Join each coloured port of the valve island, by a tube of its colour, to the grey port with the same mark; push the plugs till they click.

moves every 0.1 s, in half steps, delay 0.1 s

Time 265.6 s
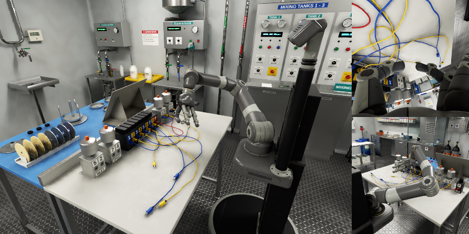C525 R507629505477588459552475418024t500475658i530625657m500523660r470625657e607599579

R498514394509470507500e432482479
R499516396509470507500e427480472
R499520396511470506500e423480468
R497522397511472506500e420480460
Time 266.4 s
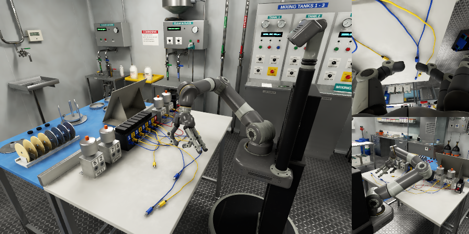C525 R507639458486593467584494446024t500475658i530625657m500523660r470625657e574589563

R499552422e441506458
R497556442501496502500e453514472
R499548468
R499534487
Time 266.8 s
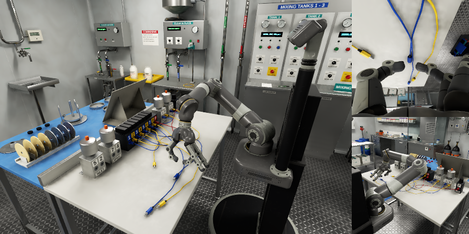C525 R507650443487594469587496452024t500475658i530625657m500523660r470625657e560589553

R499516498
hold
hold
R498512496t500503500m500496500
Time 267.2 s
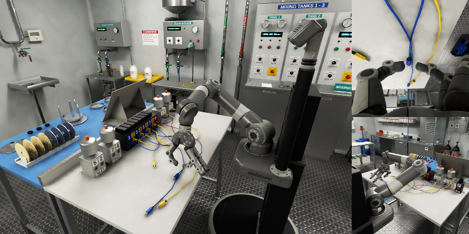C525 R506654442487594469587496451024t500475658i530625657m500523660r470625657e558590553

R496524491t500501499i500499501m500498499r500499501
R495530489500502500500t500503499i500496503m500495498r500496503
R498534490t500499500i500499500m500500501r500499500
R497530493t500501500i500500499m500498500r500500499
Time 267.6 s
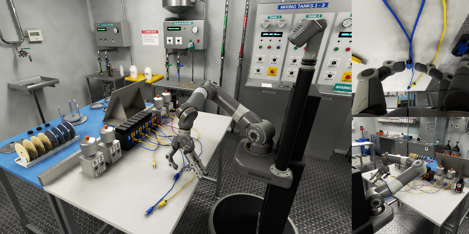C525 R506659440486594469587496451019t500477657i530622659m500519659r470622659e556592552

R498524496t500502500i500503497m500500501r500503497
R499516498t500501500i500501499m500498500r500501499
R500510500t500503499i500498502m500496498r500498502
Rt500500501i500501500m500499500r500501500
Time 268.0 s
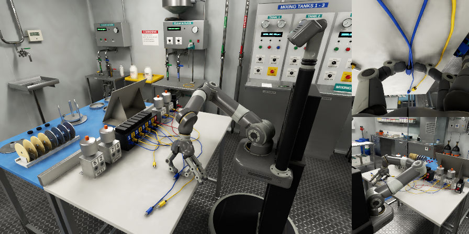C525 R505664439486594469587496451017t500478657i530624657m500518660r470624657e555593551

Rt500502500i500499502m500497499r500499502
Rt500503499i500493506m500495498r500493506
Rt500501501i500500499m500502501r500500499
Rt500500502
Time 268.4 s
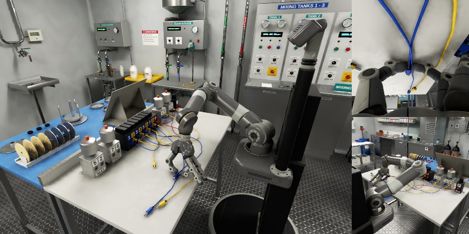C525 R505664439486594469587497451011t500480656i530620661m500514658r470620661e555593551

Rt500499503
Rt500502502i500503498m500498501r500503498
Rt500504502m500496501
Rt500504501m500495500
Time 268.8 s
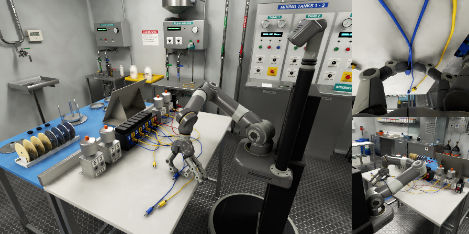C525 R505664439486594469587497451012t500481657i530625656m500517660r470625656e555593551

Rt500504501m500495500
Rt500498501m500495500
Rm500495500
Rm500495500
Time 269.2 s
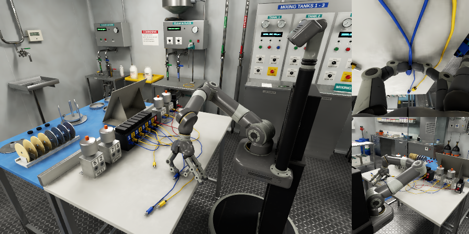C525 R505664439486594469587497451005t500484657i530625657m500513660r470625657e555593551

Rm500495500
Rm500494500
hold
Rt500501500m500499499
Rt500503499i500497502m500496497r500497502
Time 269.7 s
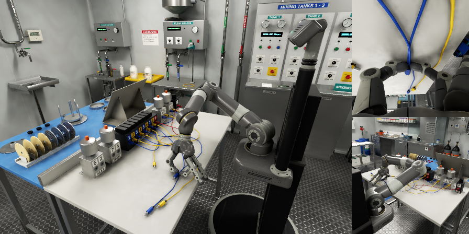C525 R506663439486594469587496451004t500482658i530625657m500509661r470625657e555593551

Ri500494505m500495497r500494505
Ri500493506r500493506
Ri500492506r500492506
R498492501i500492506r500492506e499506503
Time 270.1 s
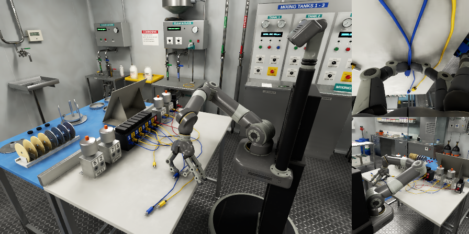C525 R505664439486594469587497451004t500483657i530620661m500510660r470620661e555593551

R496478500i500492506r500492506
R486454497497504499500i500492505m500495498r500492505
R473436494495510498500t500503499
R467446494495514498500
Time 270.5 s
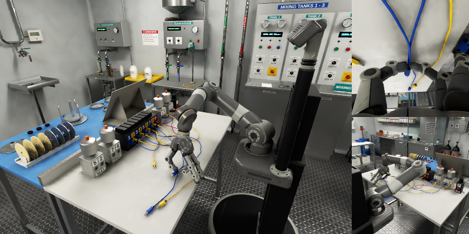C525 R504658439486594468586496450004t500482657i530610668m500509661r470610668e555592551

R481474495i500498501m500495497r500498501
R495494498
Ri500499501r500499501
Rt500503499
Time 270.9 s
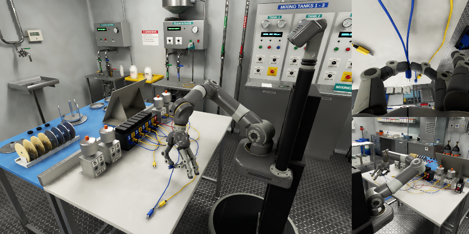C525 R500651438485593467583494444002t500483658i530606670m500509660r470606670e555590549

hold
Rt500502499m500497499
Ri500502499r500502499
Ri500503498r500503498
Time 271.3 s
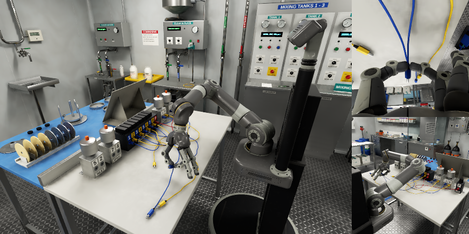C525 R500651438485593467583494444002t500483658i530606671m500508660r470606671e555590549

Rt500503499i500503498r500503498
R502494499t500502499i500503498m500498499r500503498
R506484498t500499499i500507495m500504500r500507495
R509476496499506498500t500494500i500513491m500511500r500513491
